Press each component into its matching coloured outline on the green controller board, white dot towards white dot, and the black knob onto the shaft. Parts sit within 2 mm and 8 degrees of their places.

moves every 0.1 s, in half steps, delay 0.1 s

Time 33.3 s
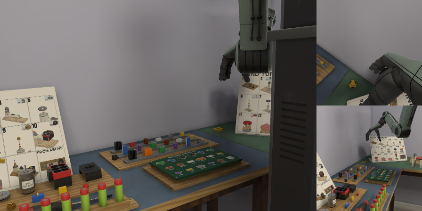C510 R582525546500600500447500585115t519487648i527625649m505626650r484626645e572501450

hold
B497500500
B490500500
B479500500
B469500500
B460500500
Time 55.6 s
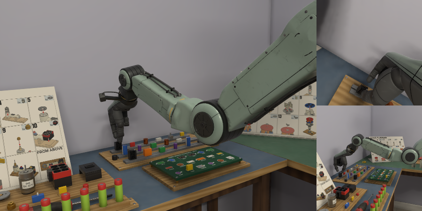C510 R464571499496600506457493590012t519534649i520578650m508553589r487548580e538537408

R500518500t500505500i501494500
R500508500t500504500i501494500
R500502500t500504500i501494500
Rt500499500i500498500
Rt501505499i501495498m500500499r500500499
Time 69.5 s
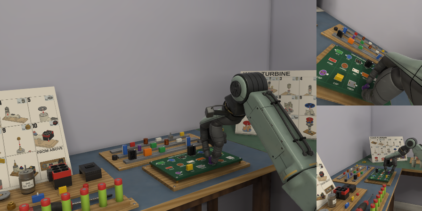C510 R542574452495600509468490594008t519537648i521576650m508553586r487548578e585572357

R508492492
R509500490t500504500i501495500
R508502492t500504500i501495500
R506502496t500504500i501495500
R502502498t500504500i500495500
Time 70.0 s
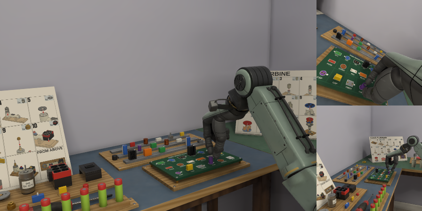C510 R544570450494599509468490594000t520542649i522570650m507553589r487548579e585572357

R500502500t500504500i500495500
R500502500t499504500i500495500
R500508500t500504500
R500514500t500501499
R500520498t500506498i501492498m501500498r500500499
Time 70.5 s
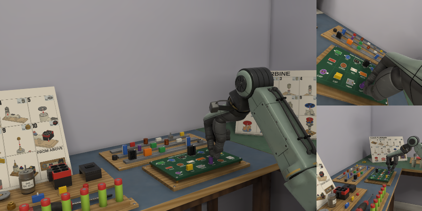C510 R544571450494599509468490594000t519547649i522564651m507553589r487548579e585572356

R502526498t500505499i501495499m501500496r500500497
R502532498r500500496
R502538496m500500496
Rt501504499i500499500m500500499r500501499
Rt500503499i500501500m500500502r500501501
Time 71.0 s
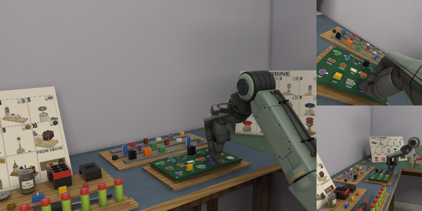C510 R544572450493599511469487594000t519547649i523561650m508553585r487548576e586572354

Rt500504499m500500504r500500503
Rt501506498i501496499m500500502r500500502
Rm500500498r500500499
R500528498m500500496r500500497
R498516498t500505499i500497499r500500497
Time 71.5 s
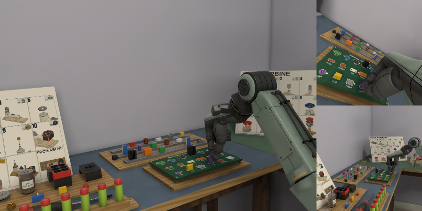C510 R544571450492599512469486594000t519548649i523562650m508553587r487549577e586572353

R498502500t500504499i500498499m500500499r500500499
R498490500t500503499m500500501
R494478506496502498500t500498499i500504501m500500502r500500502
R485472515498506500500t500490499i498515501m500500504r500500503
R472478530500516500500t500484499i497523501m500500505r500500504
